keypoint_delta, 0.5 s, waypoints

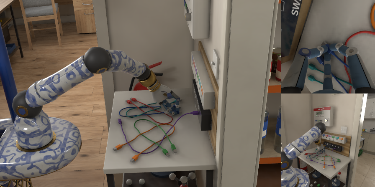R 107 885 1449, 57 82 0, -82 57 0, 9, tips 0 -10 145, 13 6 146, -13 5 146. Base. Camera 1763, -3 48 88, 100 6 0

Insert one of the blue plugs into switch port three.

R500471500493505500507494500t500505498i487496494m513496494 B500500500
